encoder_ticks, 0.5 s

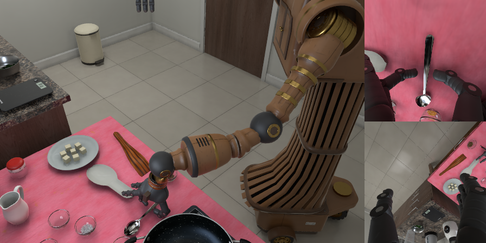R joints 110 -23 6 8 -115 -65, 666 32 528, 0 0 -100, 0 100 0, 126, tips 0 -75 145, 23 74 147, 0 74 147, -23 74 147. L joints 34 32 49 33 -77 -55, 633 552 7, 22 -4 -97, -81 55 -21, 26, tips 0 23 129, 23 -102 130, 0 -21 131, -23 -102 130. Torso joints 771. Camera 485 1210 921, 4 -78 -63, -100 -4 -1
3303,1792,2116,2144,744,1305,126,0,-75,145,23,74,147,0,74,147,-23,74,147,2438,2417,2611,2424,1167,1425,26,0,23,129,23,-102,130,0,-21,131,-23,-102,130,771

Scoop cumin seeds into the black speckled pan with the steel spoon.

3303,1792,2117,2143,743,1305,126,0,-75,145,23,74,147,0,74,147,-23,74,147,2434,2417,2617,2425,1166,1428,18,0,20,129,23,-103,129,0,-16,131,-23,-103,129,771
